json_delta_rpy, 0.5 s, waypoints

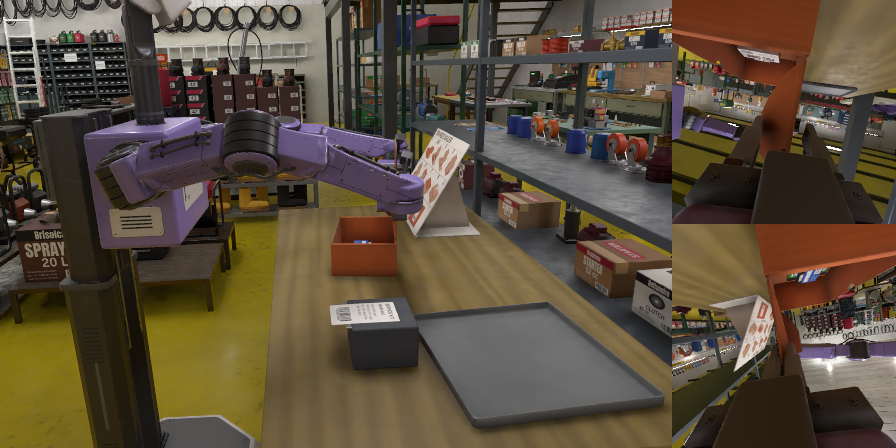R 606 -31 168, 6 94 -34, -100 6 0, 8. L 621 130 166, -18 -92 -34, 98 -19 0, 56. Base. Camera 427 -1260 486, 3 96 -28, 100 -4 -3

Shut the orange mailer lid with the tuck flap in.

{"right": {"position": {"x": -0.4, "y": -0.2, "z": -0.2}, "rotation": {"roll": -0.1, "pitch": -0.1, "yaw": -0.1}, "grip": 0.00}, "left": {"position": {"x": 4.1, "y": 64.7, "z": 7.3}, "rotation": {"roll": 3.9, "pitch": -0.7, "yaw": 3.9}}}
